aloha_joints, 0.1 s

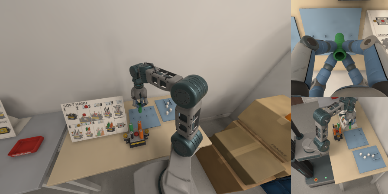R joints 31 -63 8 95 2 76 -16, 509 106 244, 2 0 -100, 68 73 1, 18, tips 0 -19 157, 20 0 157, 0 18 157, -17 0 157. Torso joints 588. Base. Camera 22 149 747, 74 -13 -67, -17 -99 0
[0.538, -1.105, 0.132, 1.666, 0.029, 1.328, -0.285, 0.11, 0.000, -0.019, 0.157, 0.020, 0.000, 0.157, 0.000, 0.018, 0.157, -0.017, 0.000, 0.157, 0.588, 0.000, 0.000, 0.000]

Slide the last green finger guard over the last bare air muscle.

[0.496, -1.173, 0.014, 1.706, 0.016, 1.416, -0.165, 0.02, 0.000, -0.003, 0.148, -0.005, 0.000, 0.143, 0.000, -0.008, 0.142, 0.008, 0.000, 0.142, 0.588, 0.000, 0.000, 0.000]
